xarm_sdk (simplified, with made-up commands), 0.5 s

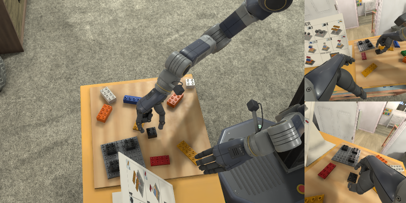R 564 -75 46, 7 43 -90, 99 -16 0, 30, tips 16 15 124, 15 78 125, 7 43 74, -10 40 66, -21 39 59. L 430 120 119, 0 -43 -91, -100 -1 0, 96, tips 15 12 123, 21 -106 124, 4 -106 125, -13 -107 122, -28 -104 102. Base. Camera 799 536 1103, -21 -55 -81, -93 37 0
right.set_servo_cartesian([563.6, -74.6, 46.5, 179.9, -26.0, 81.1])
right.set_gripper_position(268)
right.move_thumb(15.5, 15.5, 124.2)
right.move_index(14.6, 77.9, 125.2)
right.move_middle(6.6, 43.5, 74.5)
right.move_ring(-10.2, 39.8, 65.9)
right.move_little(-21.3, 39.1, 59.3)
left.set_servo_cartesian([430.1, 120.3, 119.2, 180.0, -25.2, -89.3])
left.set_gripper_position(850)
left.move_thumb(15.0, 12.0, 123.1)
left.move_index(21.1, -105.7, 124.2)
left.move_middle(4.0, -106.2, 125.3)
left.move_ring(-12.6, -106.9, 121.5)
left.move_little(-28.2, -104.4, 102.2)
base.move(0.0, 0.0, 0.0)

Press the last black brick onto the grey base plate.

right.set_servo_cartesian([564.3, -75.0, 30.1, 179.9, -26.1, 81.2])
right.set_gripper_position(197)
right.move_thumb(15.1, 19.1, 124.3)
right.move_index(14.9, 74.3, 125.2)
right.move_middle(5.6, 43.5, 74.3)
right.move_ring(-10.2, 40.8, 65.9)
right.move_little(-21.3, 39.1, 60.3)
left.set_servo_cartesian([430.3, 120.3, 119.0, 180.0, -25.2, -89.3])
base.move(0.1, 0.0, 0.0)
